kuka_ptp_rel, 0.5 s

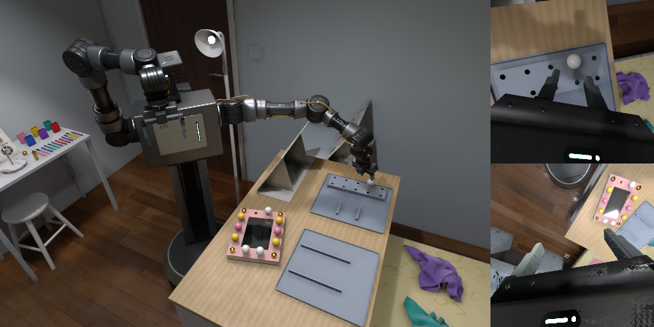R joints 164 4 -121 98 -52 69 -173, 383 -50 552, 0 0 -100, 0 100 0, 110. L joints 99 74 -127 55 -69 -9 7, 344 843 113, -16 42 -89, 92 39 2, 45. Torso joints 724. Base. Camera 1365 -7 1100, -79 18 -59, 27 96 -6

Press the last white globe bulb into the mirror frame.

R: PTP_REL {A1 -0.09, A2 0.10, A3 0.07, A4 0.36, A5 0.37, A6 -0.30, A7 0.49}
L: PTP_REL {A1 -5.01, A2 0.28, A3 3.72, A4 -7.35, A5 3.83, A6 1.07, A7 -10.68}
SET_torso({t1 1.8})
